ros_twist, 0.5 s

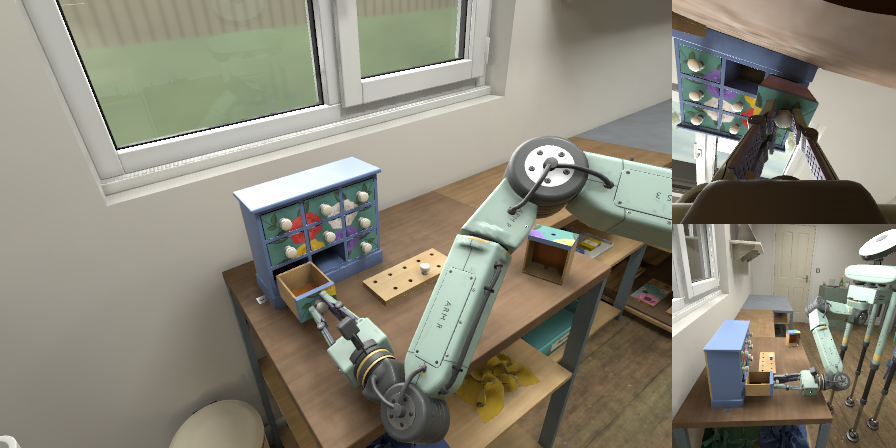R 850 252 72, 94 -34 -1, 32 90 -29, 19. Base. Camera 478 603 528, 59 -65 -48, -77 -63 -10

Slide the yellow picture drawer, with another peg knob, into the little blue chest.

twist: {linear: {x: 0.022, y: -0.008, z: 0.001}, angular: {x: 0.00, y: 0.00, z: 0.00}}
gripper: {position: 0.000}
cmd_vel: {linear: {x: 0.000, y: 0.000}, angular: {z: 0.000}}
